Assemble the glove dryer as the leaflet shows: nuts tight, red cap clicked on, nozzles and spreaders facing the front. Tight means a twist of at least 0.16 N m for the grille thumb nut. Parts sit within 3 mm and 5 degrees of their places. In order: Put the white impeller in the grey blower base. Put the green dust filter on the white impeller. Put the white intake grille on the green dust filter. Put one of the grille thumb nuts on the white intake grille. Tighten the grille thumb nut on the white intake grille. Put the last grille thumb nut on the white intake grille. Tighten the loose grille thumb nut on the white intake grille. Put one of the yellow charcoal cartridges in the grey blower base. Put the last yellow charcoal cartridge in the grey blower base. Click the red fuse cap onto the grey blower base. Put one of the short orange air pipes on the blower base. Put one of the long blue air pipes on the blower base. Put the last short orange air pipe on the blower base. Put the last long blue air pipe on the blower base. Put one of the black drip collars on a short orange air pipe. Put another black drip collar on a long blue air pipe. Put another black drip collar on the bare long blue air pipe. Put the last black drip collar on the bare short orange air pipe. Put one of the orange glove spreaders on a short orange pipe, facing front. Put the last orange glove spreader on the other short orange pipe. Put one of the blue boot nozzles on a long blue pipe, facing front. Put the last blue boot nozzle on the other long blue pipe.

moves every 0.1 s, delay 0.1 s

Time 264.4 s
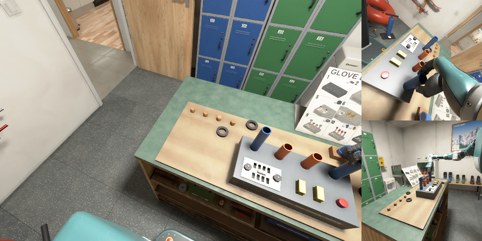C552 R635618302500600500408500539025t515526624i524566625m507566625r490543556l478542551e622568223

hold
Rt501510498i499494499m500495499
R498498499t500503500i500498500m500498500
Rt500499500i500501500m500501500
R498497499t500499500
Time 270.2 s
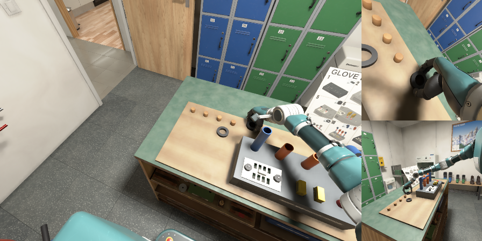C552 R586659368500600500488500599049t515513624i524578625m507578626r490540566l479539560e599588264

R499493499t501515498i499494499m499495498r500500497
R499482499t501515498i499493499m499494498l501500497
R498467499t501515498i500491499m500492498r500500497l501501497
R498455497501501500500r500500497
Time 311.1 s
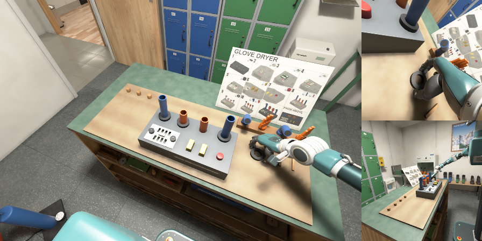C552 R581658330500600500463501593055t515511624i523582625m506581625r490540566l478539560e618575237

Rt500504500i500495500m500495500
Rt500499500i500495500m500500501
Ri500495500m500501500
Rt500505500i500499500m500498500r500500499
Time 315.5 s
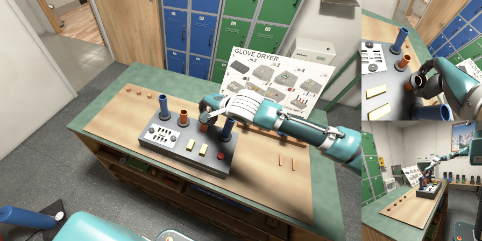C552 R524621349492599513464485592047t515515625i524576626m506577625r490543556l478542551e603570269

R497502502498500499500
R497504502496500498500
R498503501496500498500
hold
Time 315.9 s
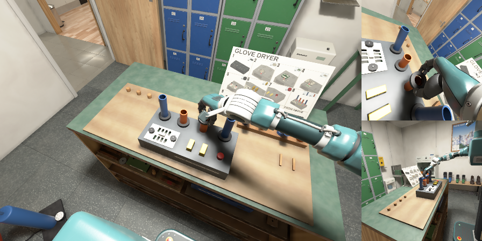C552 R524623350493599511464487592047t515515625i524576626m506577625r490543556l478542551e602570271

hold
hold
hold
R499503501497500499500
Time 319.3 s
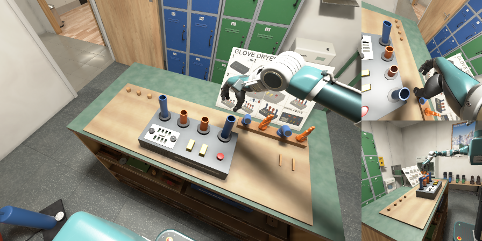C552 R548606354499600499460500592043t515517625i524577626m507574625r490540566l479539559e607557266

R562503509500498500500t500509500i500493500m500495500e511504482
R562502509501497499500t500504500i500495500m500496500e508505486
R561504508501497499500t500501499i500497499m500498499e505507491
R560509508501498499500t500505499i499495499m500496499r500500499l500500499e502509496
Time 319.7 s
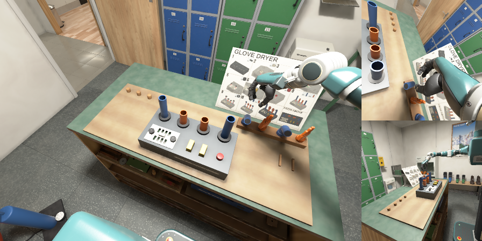C552 R573608358499600500457500590026t515526625i524568626m507567625r490540566l479539559e612558259

R555517507500498499500t500501500i500499500m500499500r500501500l501500500e498513502
R540531505500498499500l500500501e496516503
R523540503r500500501l500500501
R509539501i500501500
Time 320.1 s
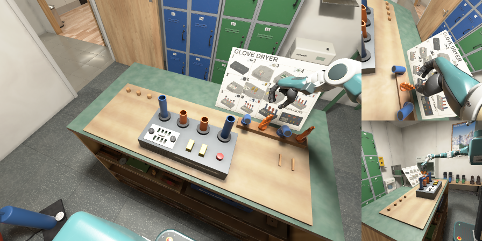C552 R593617361499600500454500589023t515528624i524566626m507566625r490541566l479539560e611562258

R502527500
R499514499501500499500
R498506499
R498501499
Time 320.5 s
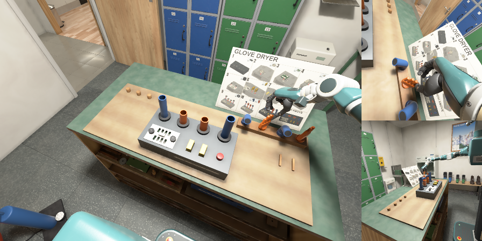C552 R595627361500600500454500589024t515527625i524566626m507566625r490540567l478539560e610568259

hold
R498500499
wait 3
R497506499
R496514498
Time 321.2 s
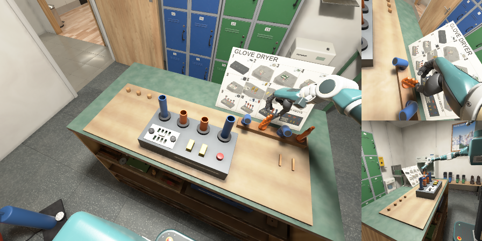C552 R595627362500600500454500589024t515527625i524566626m507566625r490540567l478539560e610569259

R496520497
R497520498
R498516499
R498513499t500503500i500497500m500497500
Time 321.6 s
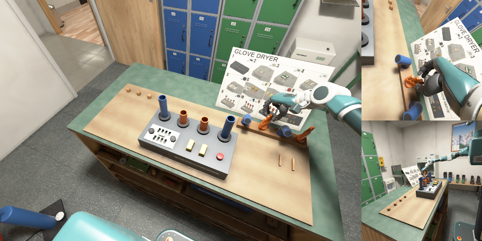C552 R594634361500600500454500589024t515527625i524566626m507566625r490540567l478539560e609572259

R498507499t500506500i500494500m500495500
R498504499
Rt500505500i500494500m500495500
R499500499t500505500i500494500m500495500
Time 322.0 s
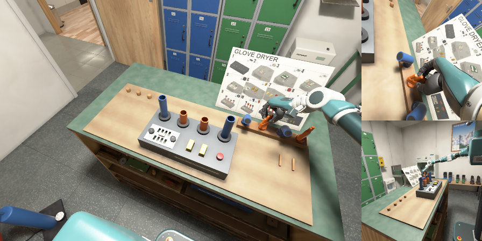C552 R594638361500600500454500589014t515532625i524562626m507562625r490540567l478539560e608574259

Rt500505500i500494500m500495500
Rt500505500i500494500m500495500
Rt500501500i500498500m500499500
Rt501508497i499496498m499497498r500500499l501500499
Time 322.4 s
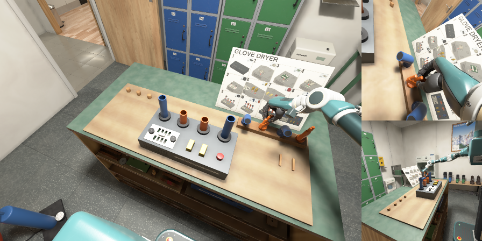C552 R594638361500600500454500589006t515536625i524556626m507557626r490540567l478539560e608574259

Rt501514495i498493497m499495497r500500497l501500497
Rt502519493i498491496m499492496
R498497499r500500497l501500497
R498487499i498490496r500500497l501500497
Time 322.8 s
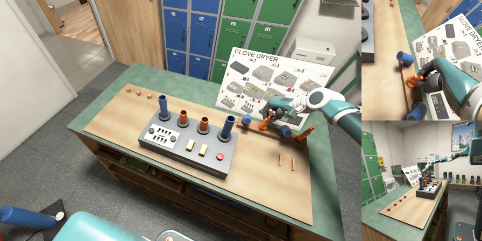C552 R594639361500600500454500589004t515537624i524555626m506556625r490540564l479539558e608574259

R498475499
R498465499i497491497r500500497l500500498e505482500
R497461499t502515495i497492497m500493497r500500497l500500498
R493459499500501500500t502512496i498493498m500494498l500500498
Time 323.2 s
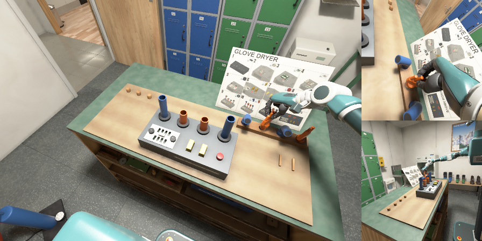C552 R594631361500600500454500589003t515537624i524555626m506556625r490540561l479539555e610570258

R488461499500503500500r500501497l500501498
R478464498501505500500
R467468497501508500500l500501499
R454474497502512500500e502480500
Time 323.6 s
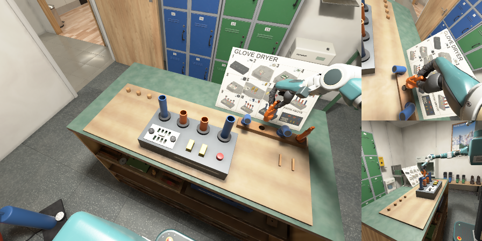C552 R590615361500600501458499591003t515537624i524555626m507556626r490540558l479540552e612563257

R444479496503514500500t502514495i498492497m499494497r500501499l500501499e499481505
R437484496503516500500t502516494i498491496m499493496
R436485496503517500500t502517494m499492496r500502499l500501499
R437485496504517501500
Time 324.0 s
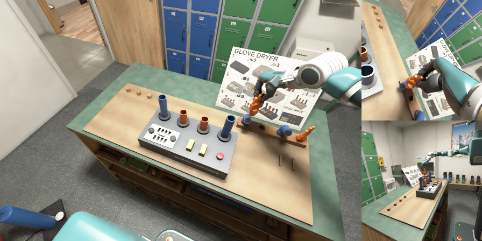C552 R570606359501600505475496597003t515537624i524555626m506556625r490541557l478541551e612555259

R437485496504516501500
R437485496504516501500
R437485496504517500500
R437486496503517500500
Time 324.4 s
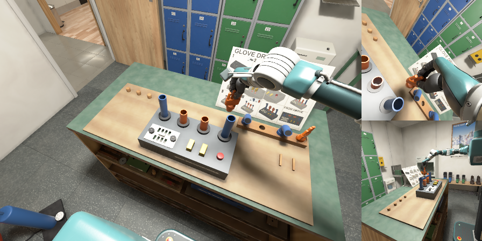C552 R548600358502600510495491599003t515537624i524555625m506556625r490543556l478542551e605553269

R437486496503517500500e455492541
R437486496503516500500e450490539
R438487496504516500500e444492537
R443499496503515500500e443499532
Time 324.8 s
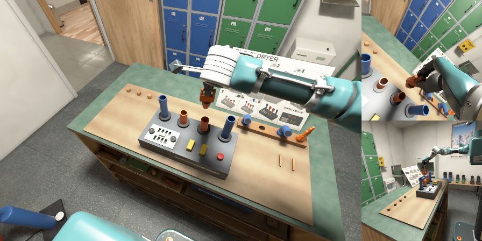C552 R520594356504599515521485597003t515537624i524555625m506556625r490543556l478542551e588550285

R451510496503513500500
R470520497502508500500
R488519499t502516495m500493497
R500513499t502514495i498492497m500494497
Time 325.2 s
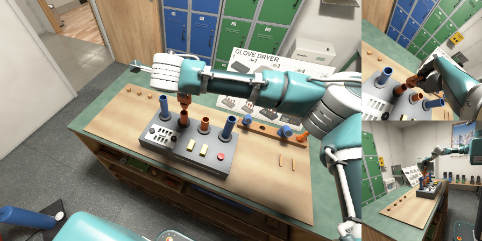C552 R502596355507598517537481591003t515537624i524555625m506556625r490543556l478542551e569552295

R501507498t501512496i498493498
hold
R499501499m500495497
hold
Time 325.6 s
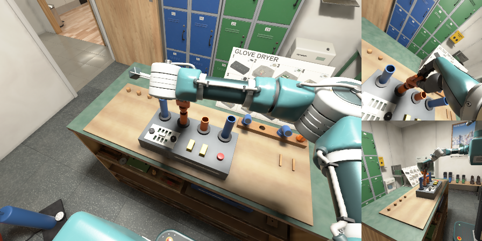C552 R501601355507598518538481591003t515537624i524555626m506556625r490543556l478542551e568554295

hold
hold
hold
R499500499500501500500
R499501499501503500500
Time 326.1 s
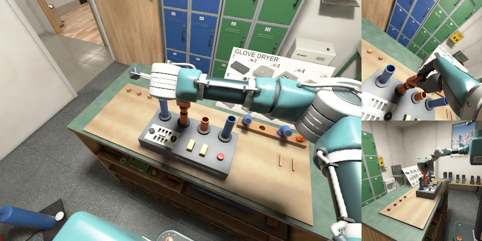C552 R501601355507598518538481591003t515537624i524555626m507556625r490543556l478542551e568554295

R499502499502504500500
R500503499502504501500
R500503499502504501500
R500503499
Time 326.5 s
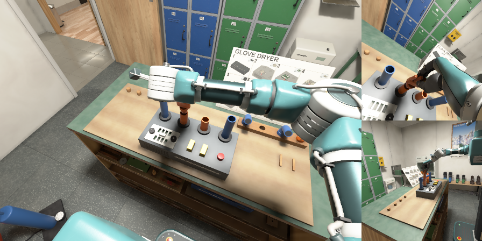C552 R501602355507598520543479588003t515537624i524555626m507556625r490543556l478542551e567555296

R499503498
R499503498
R499502497
R500502499498500501500
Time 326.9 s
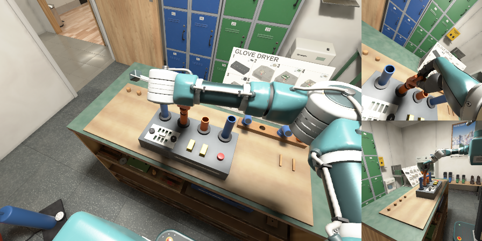C552 R501603355507598520544479587003t515537624i524555626m507556625r490543556l478542551e567556296

R501502502495500502500
R502502505494500503500
R502502505494500503500
R502503505495500502500e500499500
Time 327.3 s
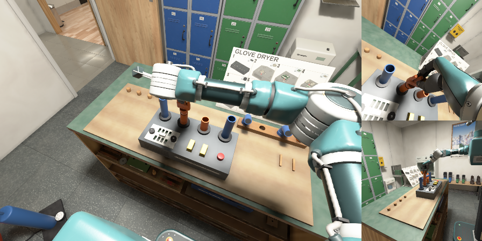C552 R502604356504599514545486588003t515537624i524555626m507556625r490543556l478542551e567557296

R501502504496500502500t503512496i498492497m499495498
hold
R500500499499500500500
hold
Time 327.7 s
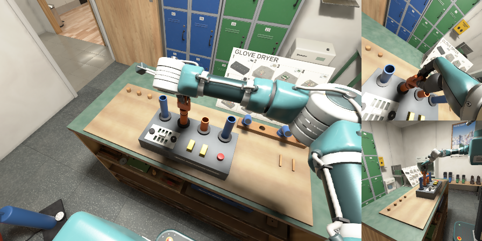C552 R502606357502600509545491589004t515537624i524555626m506556625r490543556l478542551e567557295

hold
R500502502498500501500
R501504504496500502500
R501508504495500502500
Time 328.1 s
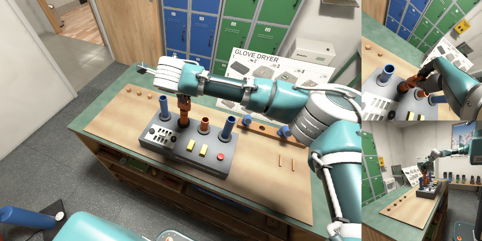C552 R503606358501600507545493589004t515537624i524555626m506556625r490543556l478542551e567558296

R501509502
R500507500498500501500
R500502500
hold
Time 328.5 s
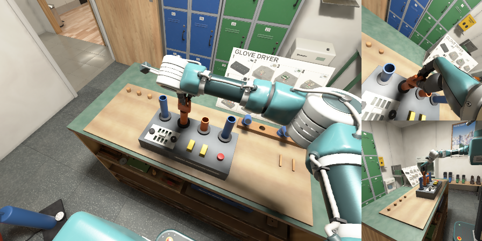C552 R503609359499600502545498589003t515537624i524555626m506556625r490543556l478542551e567559295

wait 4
R500500499
hold
hold
hold
Rt501506498i499496498m500497499
Rt500499500i500499500m500499500
R499499499i500501500m500501500
R499498499t500499500i500502500m500502500
R499498499t500499500i500503500m500503500
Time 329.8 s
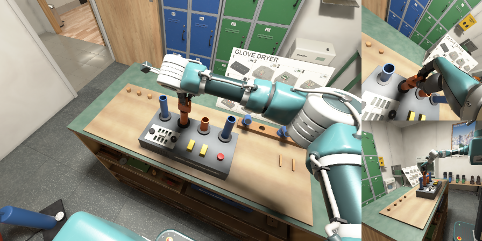C552 R503609359499600502545498589006t515535625i524556626m506557625r490543556l478542551e567560295

R499496499t500498500i500503500m500503500
R499486499t500492500i500509500m500508500r500500503l500499503
R501476499r500499504
R506469498500499500500r500497504l501498506
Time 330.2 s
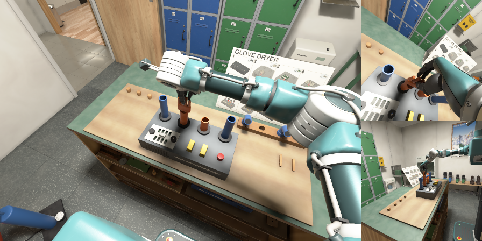C552 R503605359499600502545498589017t515530625i524562626m506563625r490542558l478541552e567559295

R514472496500497500500r500498505e516484495
R531485495500493500500r500500504l500500503e534490486
R547502493500490500500r500500504l500500502e547502477
R557512492500488500500l500500502e555507469
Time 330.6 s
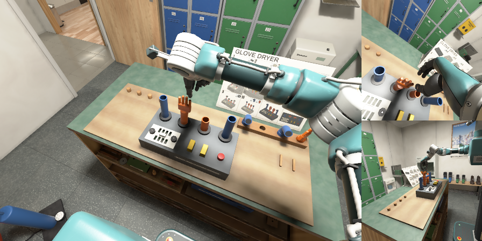C552 R512597358500600502539498592024t515527625i524566626m506566625r490541563l478540557e575553293

R559515491500487500500r500500502
R558515491500487499500t500501500
R557515491500487500500
R557515492500488500500
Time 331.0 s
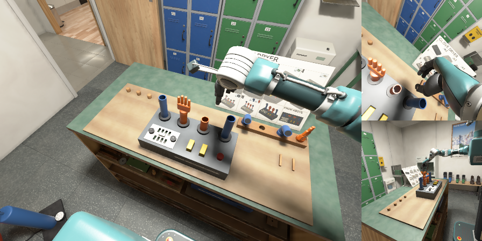C552 R536603355500600502522498598024t515527625i524566626m506566625r490540566l478540559e595556279

R558515492499488500500e534505459
R558515492499488499500e529503460
R558514492500487499500e526503459
R558514492500487500500e521506462
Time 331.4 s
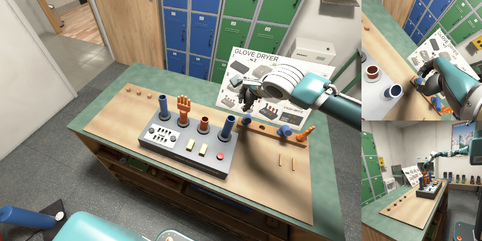C552 R560609352500600501505499600023t515528625i524566626m506566625r490541566l478540559e610559262

R558515492500487500500e517504466
R557515492500488500500
R558515492500488499500
R558515492500487499500
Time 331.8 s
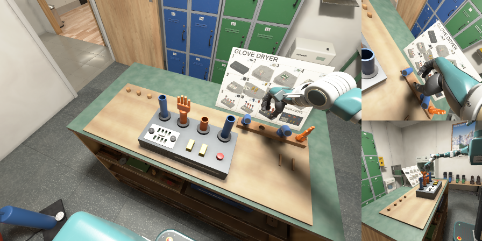C552 R584615350499600501487499599023t515528625i524566626m506566625r490541566l478540559e617560248

R558514493500487499500
R558514492500487500500
R557514492500487499500
R555514492501488499500
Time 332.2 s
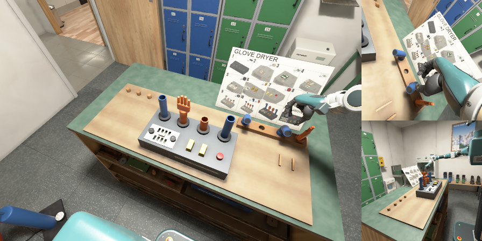C552 R608622347499600500470500595023t515528625i524566626m506566625r490541566l478540559e619564242

R549512493501489499500e495509510
R537509494500491499500
R524505497500493499500
R512503498
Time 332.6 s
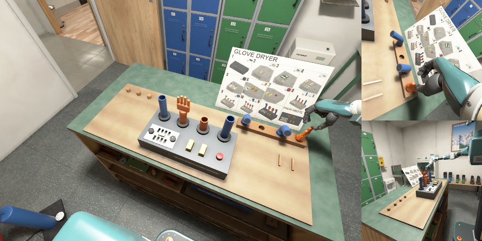C552 R627627345500600500457500590023t515528625i524566626m506566625r490541566l478540559e617568245

R505501498
R501500498
hold
hold
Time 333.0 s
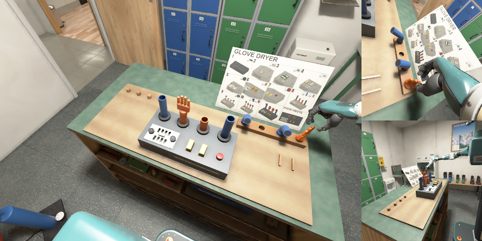C552 R630627344500600500455500589023t515528625i524566626m506566625r490541566l478540559e616569246

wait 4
R498498499
hold
R498498499
hold
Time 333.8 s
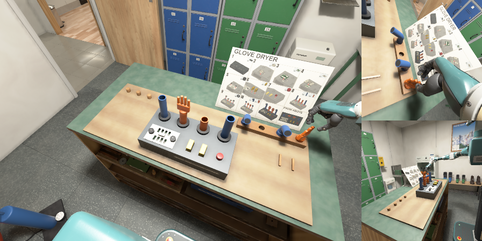C552 R629627344500600500455500589023t515528625i524566626m506566625r490541566l478540559e616569246

hold
R500506501500499500500
R502514502
R502520503
R501519502
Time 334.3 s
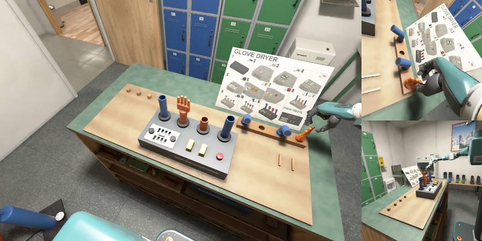C552 R630631345500600500454500589023t515528625i524566626m506566625r490541566l478540559e615570248

R499517500
R499512499t500504500i500495500m500497500
R499507499t500506500i500493500m500495500
R498503499i500493499m500495500
